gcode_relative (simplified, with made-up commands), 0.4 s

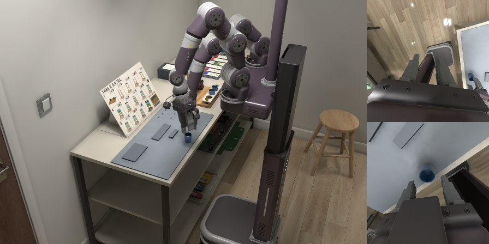R 324 82 894, 0 0 -100, -49 -87 0, 60. L 192 412 1159, -25 9 -96, 84 -47 -27, 40. Base. Camera -356 1689 2112, 34 -76 -56, -91 -41 0

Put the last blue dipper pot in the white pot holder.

T1 G91 G1 X3.8 Y-1.1 Z-13.7 A0.0 B0.1 C-0.5 S57.3
